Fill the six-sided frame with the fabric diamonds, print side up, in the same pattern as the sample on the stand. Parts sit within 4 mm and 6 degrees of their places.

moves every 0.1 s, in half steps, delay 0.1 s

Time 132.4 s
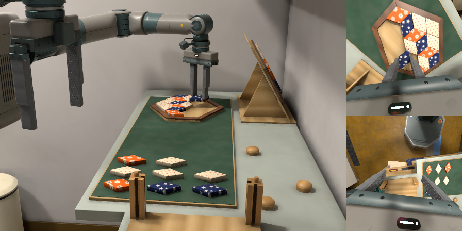C519 R446562432500600500537500593128e388510371 L524612634500600499423500564040e447547668

L498500554503490499500
L497498529
hold
hold
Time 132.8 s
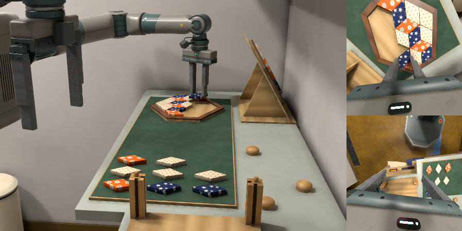C519 R446562432500600500537500593128e388510371 L524613643500600500420500560040e443548670

L498498499
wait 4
L498496496
hold
hold
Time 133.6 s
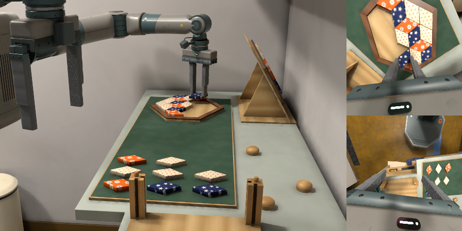C519 R446562432500600500537500593128e388510371 L524613643500600500420500560040e443548670

L497496498
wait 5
L497506501
L498514503
L498518503
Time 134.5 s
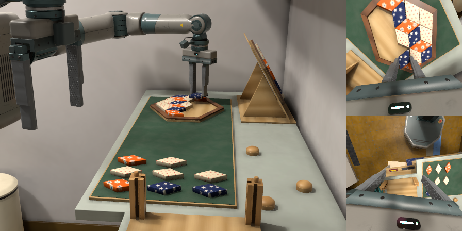C519 R446562432500600500537500593128e388510371 L524613643500600500420500560040e443548670

L497514501
L494508501
L490504501
L492504502
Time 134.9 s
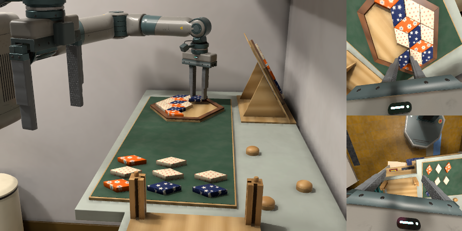C519 R446562432500600500537500593128e388510371 L524616643500600500420500560040e443549670

L493504500
hold
L498502499
L498500499
